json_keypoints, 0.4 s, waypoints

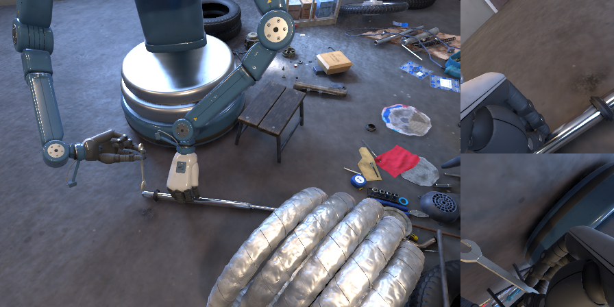R 447 -184 172, 25 96 -11, -86 17 -47, 6, tips 22 52 176, 34 79 179, 9 79 178, -14 61 79, -31 59 72. L 577 -43 51, 1 0 -100, -96 29 -1, 0, tips 20 -70 172, 31 -79 180, 5 -76 179, -17 -70 173, -39 -72 155. Camera 1190 78 1002, -64 8 -77, 15 99 -3
{"right": {"points": [417.1, -299.6, 185.2, 458.4, -186.4, 178.2, 436.1, -181.9, 166.0], "thumb": [22.1, 51.9, 176.3], "index": [33.5, 79.1, 178.5], "middle": [9.0, 78.9, 178.1], "ring": [-14.1, 60.6, 79.5], "little": [-31.0, 59.1, 72.3]}, "left": {"points": [575.8, -43.2, 171.2, 567.6, -40.1, 51.1, 586.7, -46.0, 51.3], "thumb": [19.8, -69.7, 172.1], "index": [31.3, -78.5, 180.1], "middle": [5.3, -76.2, 179.2], "ring": [-17.3, -70.4, 172.6], "little": [-39.0, -72.5, 155.2]}}

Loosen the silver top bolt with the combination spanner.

{"right": {"points": [417.8, -301.6, 180.0, 455.7, -187.7, 171.6, 438.6, -184.4, 161.8], "thumb": [25.2, 78.0, 166.4], "index": [30.0, 62.0, 171.6], "middle": [8.1, 68.1, 173.2], "ring": [-14.3, 61.0, 79.0], "little": [-30.4, 59.0, 72.3]}, "left": {"points": [568.9, -39.2, 152.2, 558.4, -35.9, 32.3, 577.6, -41.7, 32.1], "thumb": [21.7, -63.4, 175.0], "index": [29.4, -68.1, 176.4], "middle": [5.7, -71.1, 177.2], "ring": [-17.3, -70.2, 172.6], "little": [-38.9, -72.4, 155.2]}}
